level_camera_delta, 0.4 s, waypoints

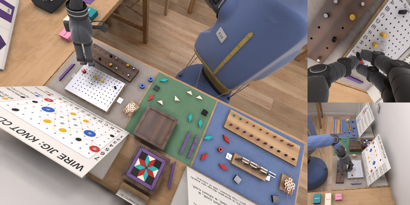R -232 545 376, -12 97 -22, 10 -20 -97, 0, tips 0 -11 176, 15 12 179, -15 5 177. Base. Camera 634, 6 94 34, 100 -6 0

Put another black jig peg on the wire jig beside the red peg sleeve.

R446514453500471501501t500504498i500494498m500500500 B500500500
